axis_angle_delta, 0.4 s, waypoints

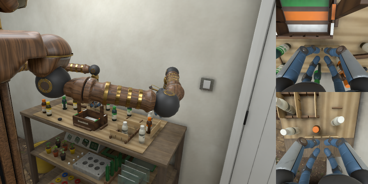R 687 -483 1003, 0 19 -98, 70 -70 -14, 28, tips 0 -24 179, 24 0 179, 0 23 179, -24 0 179. L 684 65 942, 0 0 -100, -71 70 0, 27, tips 0 23 179, 23 0 179, 0 -24 179, -23 0 179. Base. Camera -371 -839 1497, 85 42 -30, 46 -89 5

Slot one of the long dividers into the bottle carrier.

right position: -2.5 -1.1 -0.3; rotation: 1.00 -0.03 0.07 6.3; gripper: 2.8; thumb: 0.0 0.0 0.0; index: 0.1 0.0 0.0; middle: 0.0 0.0 0.0; ring: -0.1 0.0 0.0
left position: -0.1 0.0 -3.4; rotation: 0.13 0.09 -0.99 0.5; gripper: 2.6; index: 0.0 0.0 0.0; middle: 0.0 0.1 0.0; ring: 0.0 0.0 0.0
base: 0.0 0.0 0.0
